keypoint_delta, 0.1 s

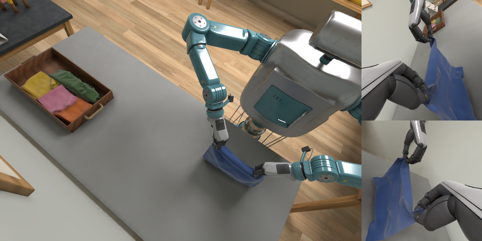R 240 749 314, 3 100 -9, 27 -9 -96, 0, tips 15 42 122, 21 55 124, 4 54 123. L 414 757 188, -9 100 1, 99 9 -7, 0, tips 16 -43 122, 20 -57 124, 4 -58 124. Base. Camera 1792, 10 87 48, 99 -12 0

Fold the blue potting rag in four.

R491505487500499499500499499t502508497i499492497m500499500 L491504486494500501503500500t501492497i500506498m500502499 B500500500
